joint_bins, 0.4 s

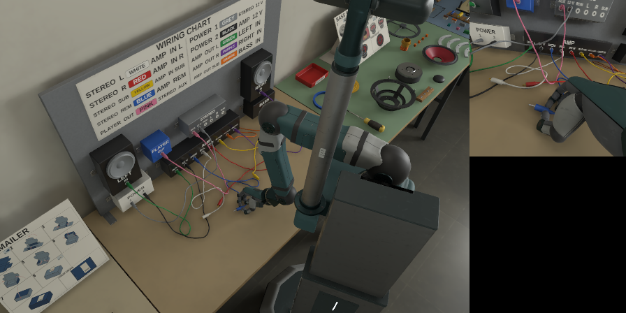R joints -83 79 119 -66 47, 76 433 -2, -40 37 -84, 68 74 0, 1, tips 18 33 107, 19 54 108, 6 44 67. Torso joints 803. Base. Camera -711 147 1326, 60 23 -77, 36 -93 0

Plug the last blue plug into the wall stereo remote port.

128 119 136 129 128 1 128 129 128 128 127 127 128 128 126 128 128 128 128
